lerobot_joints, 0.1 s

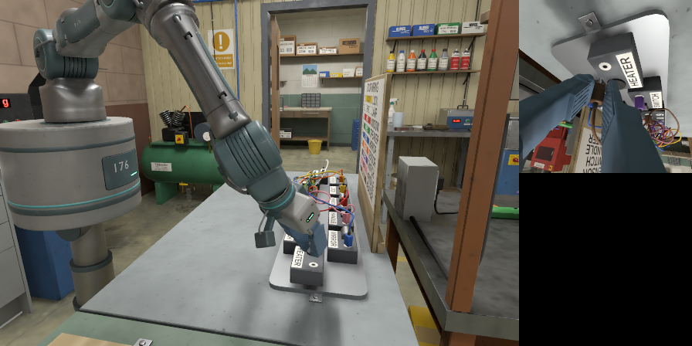R joints 29 73 67 52 51 -119, 701 -199 954, 32 52 -79, -80 59 6, 15. Torso joints 411. Base. Camera 735 -749 1237, -22 94 -25, 97 22 -2
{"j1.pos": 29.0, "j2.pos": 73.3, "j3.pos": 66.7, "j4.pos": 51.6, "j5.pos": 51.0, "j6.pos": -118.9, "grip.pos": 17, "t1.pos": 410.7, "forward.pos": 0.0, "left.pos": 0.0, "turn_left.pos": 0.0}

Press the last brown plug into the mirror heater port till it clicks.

{"j1.pos": 28.9, "j2.pos": 73.4, "j3.pos": 66.6, "j4.pos": 51.5, "j5.pos": 51.0, "j6.pos": -118.7, "grip.pos": 1, "t1.pos": 410.6, "forward.pos": 0.0, "left.pos": 0.1, "turn_left.pos": 0.0}
